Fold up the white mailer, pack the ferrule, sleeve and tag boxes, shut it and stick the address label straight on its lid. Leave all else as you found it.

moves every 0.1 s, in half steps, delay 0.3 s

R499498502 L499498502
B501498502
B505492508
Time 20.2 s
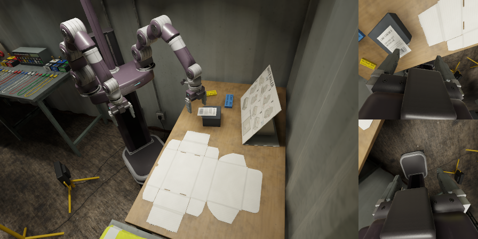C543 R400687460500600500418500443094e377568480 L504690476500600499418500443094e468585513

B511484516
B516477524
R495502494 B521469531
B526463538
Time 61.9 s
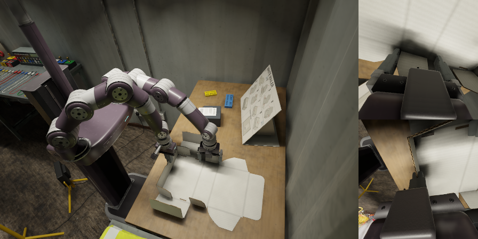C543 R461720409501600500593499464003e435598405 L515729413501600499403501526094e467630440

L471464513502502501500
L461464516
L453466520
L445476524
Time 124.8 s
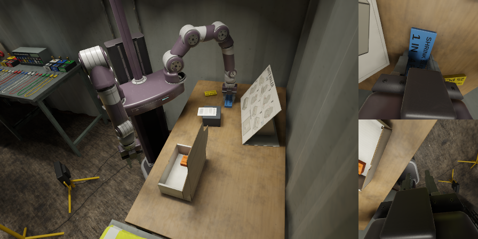C543 R423699393493600496412492454034e417576417 L560730536500600500403500525049e540606530

L481416441
L481420439500502500500
L478424439498502499500
L467438436
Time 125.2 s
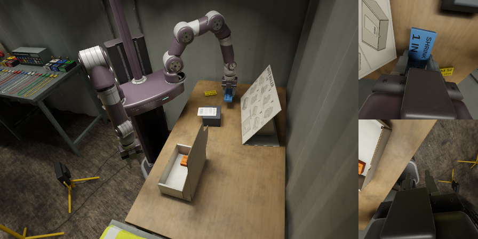C543 R422699393493600496411492454034e417576417 L558712529501600500403501526049e533590523

L457456431498502499500
L447478426
L437494424
L431500422497502500500
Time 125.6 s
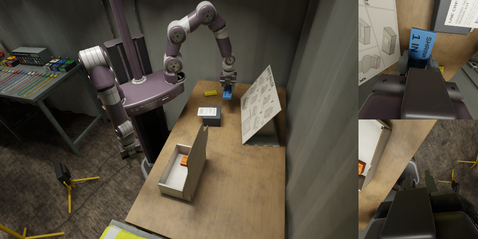C543 R422699393493600496412492454034e417576417 L553697515502600500404502527049e521576513

L431502425
L431502425498502499500
L433502423
L431502422497502500500
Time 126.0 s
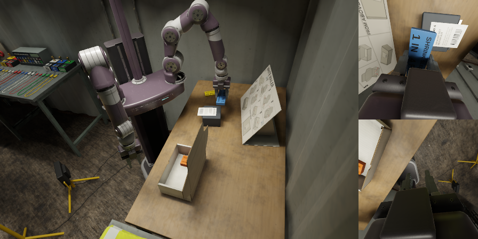C543 R422699393493600496412492454034e417576417 L541694498503600500404503528049e513572503

L431502422497502500500
L431502425
L433502423498502499500
L431504422
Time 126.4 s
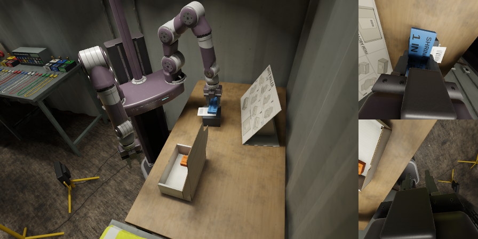C543 R422699393493600496412492454034e417576417 L526695480504600499405504529049e506571492

L431504422497502500500
L430502423497502500500
L431502422497502500500
L431504422
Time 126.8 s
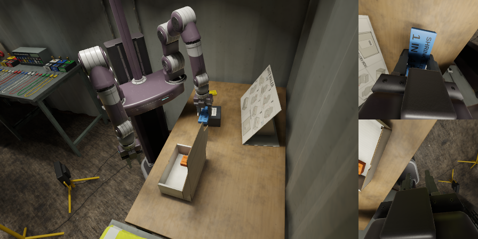C543 R422699393493600496411492454034e417576417 L512695463506600499405505531049e495573482

L433504423497502500500
L434504421
L437504421499502502500
L446506415499504502500
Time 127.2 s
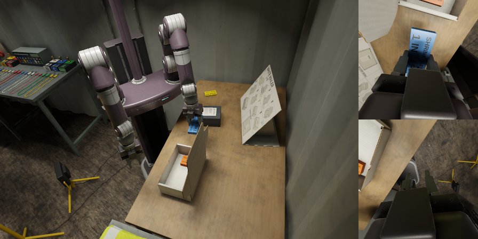C543 R422699393493600496411492454034e417576417 L498696445506600499405506532049e486575473

L459510410497502500500
L471516404497502500500
L481518401497502500500
L485518399
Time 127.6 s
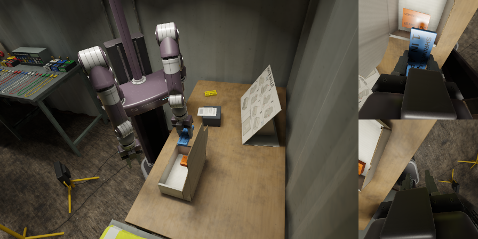C543 R422699393493600496411492454034e417576417 L484697427507600499406507534049e478580464

L485518399498502499500
L485520399497502498500
L486518408
L492510444
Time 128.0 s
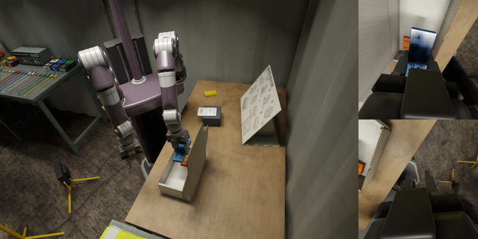C543 R422699393493600496411492454034e417576417 L480701406507600498406507534049e475591452

hold
hold
L500498503
hold
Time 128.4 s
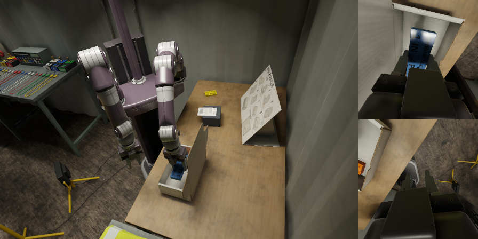C543 R422699393493600496411492454034e417576417 L477705387508600498407508535049e473603442

hold
L502500501
L503500502
L503498502
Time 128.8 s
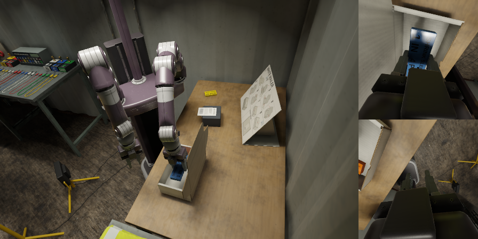C543 R422699393493600496411492454034e417576417 L477705387508600497407509535049e473603442

hold
hold
hold
L523524492
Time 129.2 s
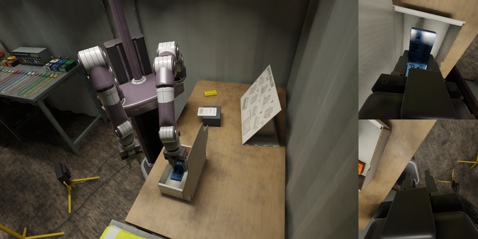C543 R422699393493600496411492454034e417576417 L478705387508600497407509535049e474603442

L543550485
L537568490
L520576497
L507578500
L500570503
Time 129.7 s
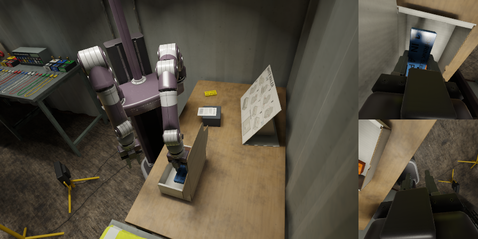C543 R422699393493600496411492454034e417576417 L482711385508600497407508535049e476608440

L500552503
L500528503
L500510503
hold
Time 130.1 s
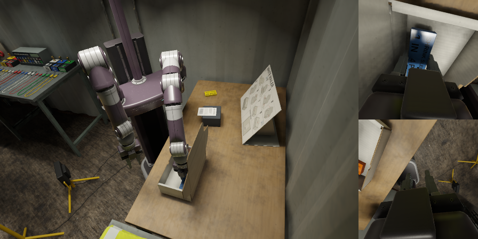C543 R422699393493600496411492454034e417576417 L485728385508600497407508535049e478622436

L500504503
hold
hold
L500504503500502500508
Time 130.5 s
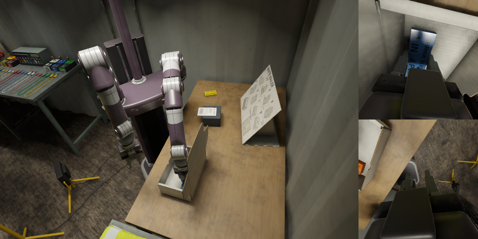C543 R422699393493600496411492454034e417576417 L485731384508600497407508535049e478625436

L500502503
hold
hold
hold
hold
